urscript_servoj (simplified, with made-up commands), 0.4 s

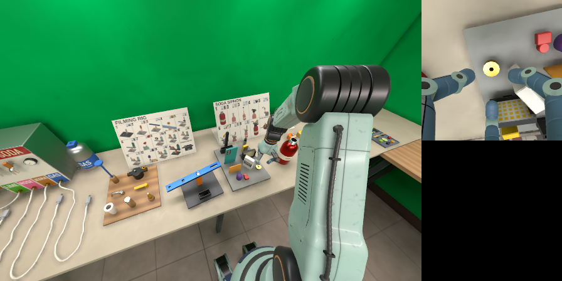R joints 29 29 107 6 38 -83, 397 -236 889, -2 1 -100, 65 76 -1, 48, tips 0 -32 146, 28 16 147, -28 16 147. Torso joints 269. Base. Head -19 46. Camera 49 184 1520, 66 -23 -72, -32 -95 0
servoj([0.5139, 0.5097, 1.8606, 0.1096, 0.6690, -1.4544])
rq_move(168)
set_thumb([0.000, -0.032, 0.146])
set_index([0.028, 0.016, 0.147])
set_middle([-0.028, 0.016, 0.147])
set_torso([0.269])
set_base([0.000, 0.000, 0.0000])
set_head([-0.3291, 0.7977])

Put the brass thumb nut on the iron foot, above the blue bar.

servoj([0.5097, 0.5720, 1.8774, 0.1235, 0.5788, -1.7003])
rq_move(170)
set_thumb([0.000, -0.031, 0.147])
